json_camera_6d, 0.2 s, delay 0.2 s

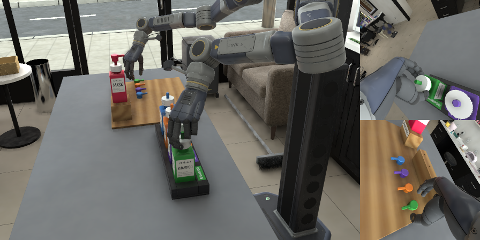R -210 -215 1652, 3 89 46, -53 41 -74, 53, tips 15 13 124, 24 81 125, 6 81 125, -10 40 66, -22 39 59. L 6 53 920, 4 88 47, 50 -42 76, 36, tips 16 -20 124, 24 -70 126, 6 -71 125, -10 -40 65, -21 -39 59. Base. Camera 627, -3 -88 -46
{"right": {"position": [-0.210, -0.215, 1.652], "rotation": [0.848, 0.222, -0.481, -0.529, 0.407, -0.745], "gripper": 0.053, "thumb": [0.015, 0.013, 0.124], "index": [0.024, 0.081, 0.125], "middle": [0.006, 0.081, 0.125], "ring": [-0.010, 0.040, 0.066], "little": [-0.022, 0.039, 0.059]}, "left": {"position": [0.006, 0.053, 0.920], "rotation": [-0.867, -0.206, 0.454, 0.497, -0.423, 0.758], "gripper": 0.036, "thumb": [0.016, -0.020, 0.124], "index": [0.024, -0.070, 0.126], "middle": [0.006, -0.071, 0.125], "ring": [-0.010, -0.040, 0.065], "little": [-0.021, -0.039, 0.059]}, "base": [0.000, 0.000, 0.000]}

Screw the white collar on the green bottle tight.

{"right": {"position": [-0.209, -0.216, 1.652], "rotation": [0.848, 0.222, -0.481, -0.529, 0.407, -0.745], "gripper": 0.053, "thumb": [0.015, 0.013, 0.124], "index": [0.024, 0.080, 0.125], "middle": [0.006, 0.081, 0.125], "ring": [-0.010, 0.040, 0.066], "little": [-0.021, 0.039, 0.059]}, "left": {"position": [0.008, 0.054, 0.920], "rotation": [-0.255, -0.446, 0.858, 0.966, -0.154, 0.208], "gripper": 0.020, "thumb": [0.016, -0.037, 0.121], "index": [0.023, -0.063, 0.124], "middle": [0.006, -0.061, 0.122], "ring": [-0.010, -0.040, 0.061], "little": [-0.021, -0.040, 0.055]}, "base": [0.000, 0.000, 0.000]}
